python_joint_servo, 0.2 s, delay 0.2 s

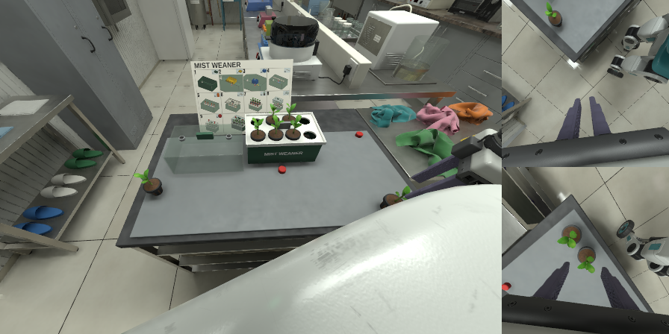R joints 108 133 -95 123 -90 95 -35, 187 -533 142, 16 7 -98, -43 90 0, 71. L joints 105 81 -72 123 111 -115 -10, 311 360 291, 0 0 -100, -84 -54 -1, 20. Torso joints 366. Base. Head -23 52. Camera 140 -29 529, 57 -24 -78, -39 -92 0
right.servo_j([1.893, 2.329, -1.658, 2.151, -1.574, 1.667, -0.607])
right.gripper.move(0.071)
left.servo_j([1.829, 1.409, -1.257, 2.145, 1.935, -2.014, -0.170])
left.gripper.move(0.020)
torso.move(0.366)
base.move(0.000, 0.000, 0.000)
head.move(-0.396, 0.899)

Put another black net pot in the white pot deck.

right.servo_j([1.894, 2.339, -1.723, 2.154, -1.612, 1.615, -0.611])
left.servo_j([1.830, 1.407, -1.256, 2.145, 1.936, -2.015, -0.169])
head.move(-0.394, 0.899)
